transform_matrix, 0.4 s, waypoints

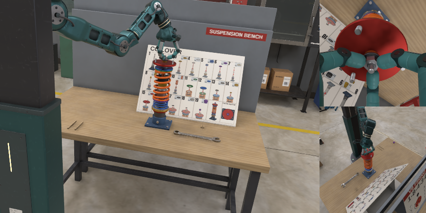R 564 -332 352, 0 0 -100, -26 97 0, 17, tips 0 -20 137, 13 8 137, -13 7 137. Base. Camera -887 -551 692, 92 14 -37, 18 -98 9
matrix: -0.966 -0.258 0.000 0.564 -0.258 0.966 0.001 -0.332 0.000 0.001 -1.000 0.352; gripper: 0.017; thumb: 0.000 -0.020 0.137; index: 0.013 0.008 0.137; middle: -0.013 0.007 0.137
base: 0.000 0.000 0.000

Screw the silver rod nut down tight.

matrix: -0.878 0.479 0.005 0.566 0.479 0.878 0.004 -0.333 -0.003 0.006 -1.000 0.352; gripper: 0.000; thumb: 0.000 -0.004 0.126; index: -0.006 -0.004 0.119; middle: 0.007 -0.004 0.119
